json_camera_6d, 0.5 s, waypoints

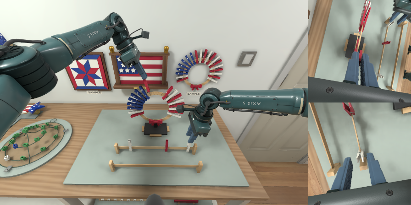R 157 150 551, -17 79 59, 1 -60 80, 28. L -43 -116 544, 47 71 52, -1 59 -81, 6. Base. Camera 1434, 0 -80 -60
{"right": {"position": [0.157, 0.150, 0.551], "rotation": [-0.985, -0.142, -0.095, 0.009, -0.601, 0.799], "gripper": 0.028}, "left": {"position": [-0.043, -0.116, 0.544], "rotation": [0.885, -0.372, -0.280, -0.006, 0.592, -0.806], "gripper": 0.006}, "base": [0.000, 0.000, 0.000]}

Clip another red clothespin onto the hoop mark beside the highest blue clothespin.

{"right": {"position": [0.155, 0.169, 0.564], "rotation": [-0.984, -0.148, -0.101, 0.008, -0.599, 0.801], "gripper": 0.028}, "left": {"position": [-0.032, -0.090, 0.565], "rotation": [0.885, -0.373, -0.280, -0.006, 0.592, -0.806], "gripper": 0.000}, "base": [0.000, 0.000, 0.000]}
